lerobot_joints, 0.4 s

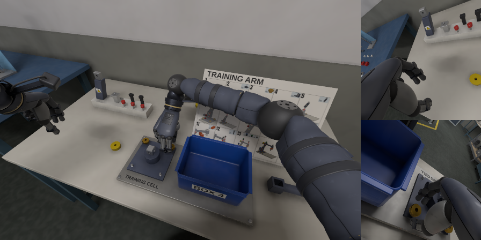R joints 83 3 -90 60 121 -94 -102, 477 51 56, -1 0 -100, -94 35 1, 35, tips 15 22 124, 24 72 125, 7 72 125, -10 40 66, -21 39 59. L joints 130 86 -112 132 69 -88 68, 430 380 203, 0 0 -100, -91 -42 0, 38, tips 15 -20 124, 24 -73 125, 6 -73 125, -10 -40 66, -22 -39 60. Torso joints 569. Base. Head 2 44. Camera 132 3 524, 71 3 -70, 4 -100 0
{"right_j1.pos": 83.4, "right_j2.pos": 3.1, "right_j3.pos": -89.9, "right_j4.pos": 60.4, "right_j5.pos": 121.0, "right_j6.pos": -94.3, "right_j7.pos": -101.5, "right_grip.pos": 37, "right_thumb_x.pos": 14.9, "right_thumb_y.pos": 21.6, "right_thumb_z.pos": 124.3, "right_index_x.pos": 24.2, "right_index_y.pos": 71.8, "right_index_z.pos": 125.0, "right_middle_x.pos": 6.6, "right_middle_y.pos": 71.8, "right_middle_z.pos": 125.2, "right_ring_x.pos": -9.9, "right_ring_y.pos": 39.9, "right_ring_z.pos": 66.0, "right_little_x.pos": -21.0, "right_little_y.pos": 39.4, "right_little_z.pos": 59.3, "left_j1.pos": 130.1, "left_j2.pos": 86.5, "left_j3.pos": -111.9, "left_j4.pos": 131.6, "left_j5.pos": 69.1, "left_j6.pos": -88.4, "left_j7.pos": 67.9, "left_grip.pos": 39, "left_thumb_x.pos": 15.3, "left_thumb_y.pos": -20.2, "left_thumb_z.pos": 124.0, "left_index_x.pos": 23.9, "left_index_y.pos": -73.1, "left_index_z.pos": 125.4, "left_middle_x.pos": 6.2, "left_middle_y.pos": -73.0, "left_middle_z.pos": 124.9, "left_ring_x.pos": -9.9, "left_ring_y.pos": -40.1, "left_ring_z.pos": 65.7, "left_little_x.pos": -21.5, "left_little_y.pos": -38.8, "left_little_z.pos": 60.0, "t1.pos": 568.7, "forward.pos": 0.0, "left.pos": 0.0, "turn_left.pos": 0.0, "pan.pos": 2.1, "tilt.pos": 44.3}

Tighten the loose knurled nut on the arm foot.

{"right_j1.pos": 84.0, "right_j2.pos": -5.3, "right_j3.pos": -93.4, "right_j4.pos": 51.1, "right_j5.pos": 117.0, "right_j6.pos": -106.2, "right_j7.pos": -124.6, "right_grip.pos": 27, "right_thumb_x.pos": 14.9, "right_thumb_y.pos": 26.6, "right_thumb_z.pos": 124.3, "right_index_x.pos": 24.2, "right_index_y.pos": 67.8, "right_index_z.pos": 125.0, "right_middle_x.pos": 6.6, "right_middle_y.pos": 66.7, "right_middle_z.pos": 125.2, "right_ring_x.pos": -9.9, "right_ring_y.pos": 39.8, "right_ring_z.pos": 66.0, "right_little_x.pos": -20.9, "right_little_y.pos": 39.6, "right_little_z.pos": 58.9, "left_j1.pos": 130.2, "left_j2.pos": 86.4, "left_j3.pos": -111.9, "left_j4.pos": 131.6, "left_j5.pos": 69.2, "left_j6.pos": -88.4, "left_j7.pos": 67.9, "left_grip.pos": 40, "left_thumb_x.pos": 15.2, "left_thumb_y.pos": -20.3, "left_thumb_z.pos": 124.0, "left_index_x.pos": 23.8, "left_index_y.pos": -72.4, "left_index_z.pos": 125.4, "left_middle_x.pos": 6.2, "left_middle_y.pos": -73.9, "left_middle_z.pos": 124.9, "left_ring_x.pos": -9.9, "left_ring_y.pos": -40.0, "left_ring_z.pos": 65.8, "left_little_x.pos": -21.1, "left_little_y.pos": -38.8, "left_little_z.pos": 59.5, "t1.pos": 568.4, "forward.pos": 0.0, "left.pos": 0.0, "turn_left.pos": 0.0, "pan.pos": 2.1, "tilt.pos": 44.3}
